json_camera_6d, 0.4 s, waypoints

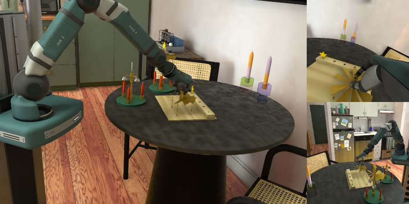R 129 -44 1371, 0 70 72, 100 1 -1, 4, tips 15 32 125, 16 60 127, 6 43 74. Base. Camera 1296, 5 -93 -36
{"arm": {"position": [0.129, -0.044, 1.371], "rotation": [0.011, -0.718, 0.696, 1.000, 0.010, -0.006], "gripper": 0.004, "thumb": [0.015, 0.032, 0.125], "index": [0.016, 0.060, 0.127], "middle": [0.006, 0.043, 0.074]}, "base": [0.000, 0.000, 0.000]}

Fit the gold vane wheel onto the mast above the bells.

{"arm": {"position": [0.128, -0.066, 1.365], "rotation": [0.006, -0.719, 0.695, 1.000, 0.003, -0.005], "gripper": 0.000, "thumb": [0.016, 0.046, 0.121], "index": [0.018, 0.047, 0.122], "middle": [0.006, 0.043, 0.069]}, "base": [0.000, 0.000, 0.000]}
